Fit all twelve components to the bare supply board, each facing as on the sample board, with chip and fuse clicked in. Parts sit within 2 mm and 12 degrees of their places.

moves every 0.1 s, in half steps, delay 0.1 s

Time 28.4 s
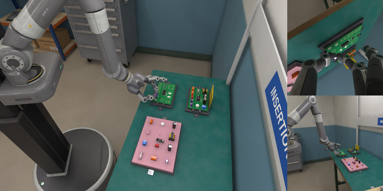C546 R507685429566574508545452575005t500485676i530595676m500514678r470595676e437538432

R505500496470450535500e497478439
R505502497474452533500
R505504497479462526500
R504506500485472520500
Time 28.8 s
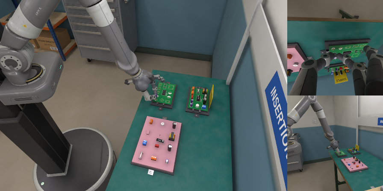C546 R507685429542590509519482596005t500485676i530595676m500514678r470595676e436533421

R501510502494484514500
R500510500
R499508503501498502500
R499504503
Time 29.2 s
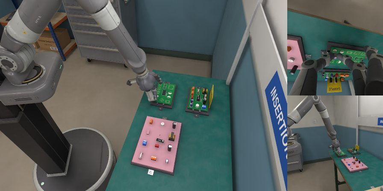C546 R507687428532595507507490599005t500485676i530595676m500514678r470595676e439535410

hold
hold
hold
hold
